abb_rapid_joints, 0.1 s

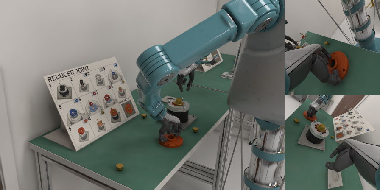R joints 92 14 -145 71 7 19 84, 491 -80 104, 0 0 -100, 25 97 0, 10, tips 16 29 124, 15 65 126, 7 43 74. L joints 43 56 -90 91 109 -35 -86, 300 232 8, 0 -3 -100, 5 100 -2, 29, tips 16 -17 107, 16 -78 108, 6 -44 74. Torso joints 469. Base. Camera -364 1022 589, 68 -64 -36, -68 -73 3
T_ROB_R: MoveAbsJ [92.1,13.8,-145.4,70.9,7.4,18.9,84.0], vmax, fine, tool0;
T_ROB_R: g_MoveTo 10.4;
T_ROB_R: Set_thumb [15.5,28.6,124.2];
T_ROB_R: Set_index [15.4,64.7,125.6];
T_ROB_R: Set_middle [6.6,43.3,74.3];
T_ROB_L: MoveAbsJ [42.7,56.2,-89.7,90.7,109.0,-34.5,-86.1], vmax, fine, tool0;
T_ROB_L: g_MoveTo 28.6;
T_ROB_L: Set_thumb [15.7,-17.0,106.5];
T_ROB_L: Set_index [16.3,-77.5,107.8];
T_ROB_L: Set_middle [6.2,-43.6,74.3];
Set_torso [469.4];
Set_base [0.0,0.0,0.0];

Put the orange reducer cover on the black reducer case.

T_ROB_R: g_MoveTo 10.6;
T_ROB_R: Set_thumb [15.6,28.0,124.2];
T_ROB_R: Set_index [15.3,65.4,124.7];
T_ROB_R: Set_middle [6.6,43.4,74.5];
T_ROB_L: MoveAbsJ [42.6,56.1,-89.6,90.6,109.2,-34.5,-86.4], vmax, fine, tool0;
T_ROB_L: g_MoveTo 21.7;
T_ROB_L: Set_thumb [16.7,-22.0,106.5];
T_ROB_L: Set_index [16.3,-72.5,107.8];
T_ROB_L: Set_middle [6.3,-43.7,74.5];
